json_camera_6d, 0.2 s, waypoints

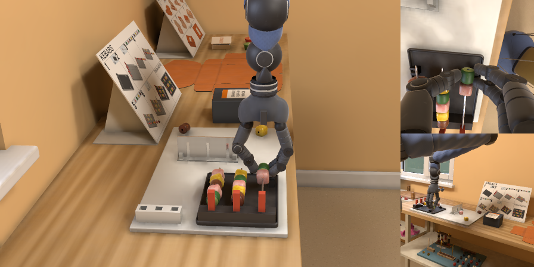R 146 74 1275, 4 92 39, 99 0 -11, 21, tips 0 -22 176, 15 22 178, -15 22 178. Base. Camera 651, -4 -91 -40
{"arm": {"position": [0.146, 0.074, 1.275], "rotation": [0.100, -0.397, 0.912, 0.994, 0.004, -0.107], "gripper": 0.021, "thumb": [0.000, -0.022, 0.176], "index": [0.015, 0.022, 0.178], "middle": [-0.015, 0.022, 0.178]}, "base": [0.000, 0.000, 0.000]}

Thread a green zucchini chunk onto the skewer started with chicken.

{"arm": {"position": [0.144, 0.077, 1.268], "rotation": [0.105, -0.396, 0.912, 0.994, 0.006, -0.111], "gripper": 0.007, "thumb": [0.000, -0.010, 0.172], "index": [0.015, 0.012, 0.175], "middle": [-0.015, 0.012, 0.175]}, "base": [0.000, 0.001, 0.000]}
